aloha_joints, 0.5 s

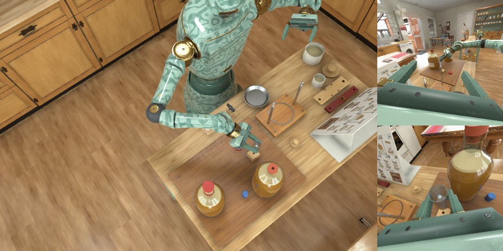R joints 90 66 -76 111 -129 47 15, 639 -254 180, 73 38 -57, 45 -89 -2, 37. L joints 27 64 17 142 -82 50 -43, 417 178 363, 45 -89 -7, -86 -41 -30, 110. Torso joints 203. Base. Camera 949 -731 1545, -39 20 -90, 62 78 -9
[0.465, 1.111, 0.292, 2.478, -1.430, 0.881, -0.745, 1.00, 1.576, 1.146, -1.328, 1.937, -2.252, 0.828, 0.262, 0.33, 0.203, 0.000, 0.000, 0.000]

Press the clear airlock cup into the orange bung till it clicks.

[0.464, 1.111, 0.292, 2.478, -1.430, 0.881, -0.746, 1.00, 1.837, 1.026, -1.321, 1.791, -2.424, 1.220, 0.386, 0.24, 0.203, 0.000, 0.000, 0.000]
